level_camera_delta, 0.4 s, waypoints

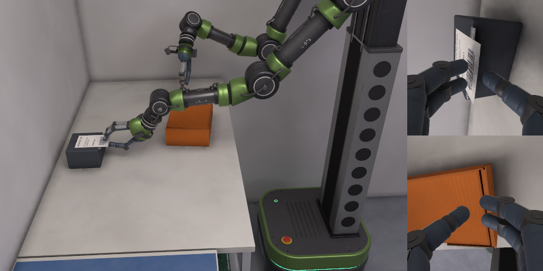R -94 741 1565, -9 97 -23, 15 24 96, 11, tips 0 -15 146, 12 14 147, -12 14 147. L -342 815 1251, -94 34 -3, 34 94 1, 16, tips 0 17 145, 12 -16 147, -12 -16 147. Base. Camera 892, -1 54 84, 100 2 0

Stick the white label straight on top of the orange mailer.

R501499500500500500501t500500500i500500500m500500500 L497501500500500500489t500495500i500506500m500506500 B500500500
